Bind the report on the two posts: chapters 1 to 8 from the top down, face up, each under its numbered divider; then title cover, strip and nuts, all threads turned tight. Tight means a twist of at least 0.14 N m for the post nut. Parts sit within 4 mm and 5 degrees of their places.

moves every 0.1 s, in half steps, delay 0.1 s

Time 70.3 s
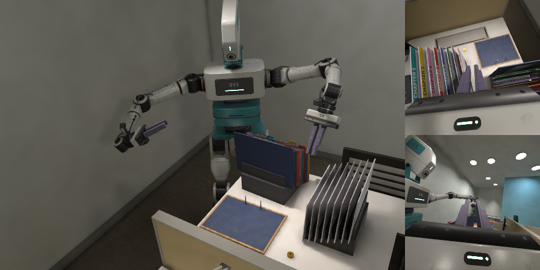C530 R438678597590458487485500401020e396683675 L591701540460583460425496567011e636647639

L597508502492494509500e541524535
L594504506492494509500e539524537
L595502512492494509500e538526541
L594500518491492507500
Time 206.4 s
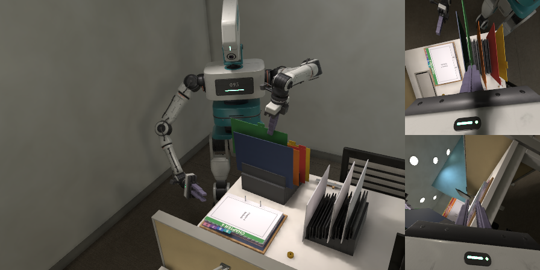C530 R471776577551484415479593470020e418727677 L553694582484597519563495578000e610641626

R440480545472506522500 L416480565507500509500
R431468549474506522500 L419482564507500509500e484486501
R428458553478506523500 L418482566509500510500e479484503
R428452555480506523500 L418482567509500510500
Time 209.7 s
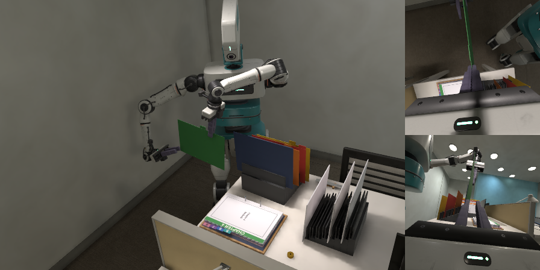C530 R439745646575458448443500418019e394703706 L487710613483597515559498580001e570637626

R486500512
R481502517
R481504517
R488502508 L500496500494494499500
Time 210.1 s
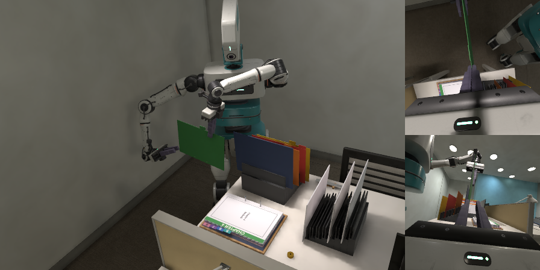C530 R436745648574458448443500418020e394703706 L487710613483598514559499581001e570637626

hold
R500500500
hold
R504496499502500502500
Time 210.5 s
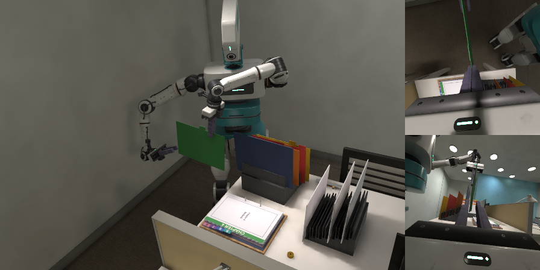C530 R435746649575458449443500418020e394703706 L487710613483598511556501583000e570635627

R525468484507500509500 L498500502502500500500
R547442471510500514500
R549450472506498511500
R538474478
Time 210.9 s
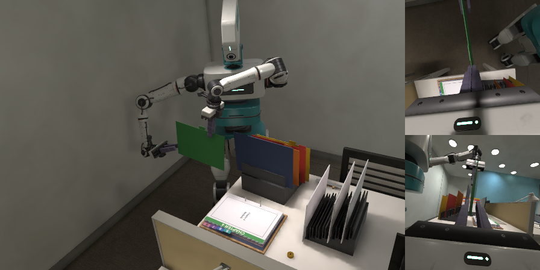C530 R440739645577464447443500418020e391693708 L486710613483598512556500583000e570636627

R523490486 L500500500
R512494492500500500480
R505496495
R503498496
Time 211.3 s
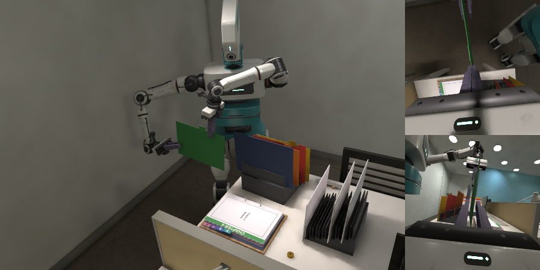C530 R446735642578466447444500417020e390690709 L486710613483598512556500583000e570636627

hold
hold
hold
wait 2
L500500500500500500519
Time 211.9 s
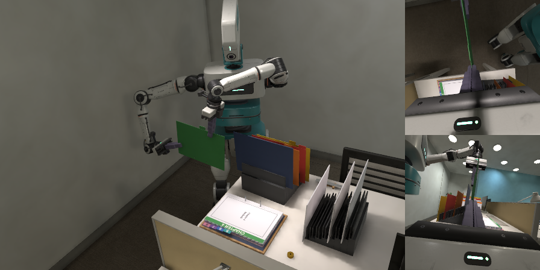C530 R446735641578466447443500418000e390690709 L487710613483598512557500582000e570636627

L500498500
R502498500
hold
L500498500
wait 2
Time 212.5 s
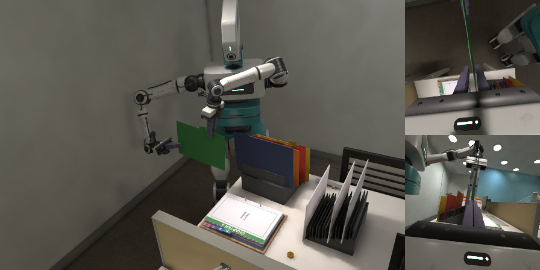C530 R446735641578466447444500417000e390689709 L487710613483598512557500582019e570636627

L500498500
L502488498
L507454493
R503500496502500498500 L516424487500498500500
R517508472512500492500 L532432467500488500500
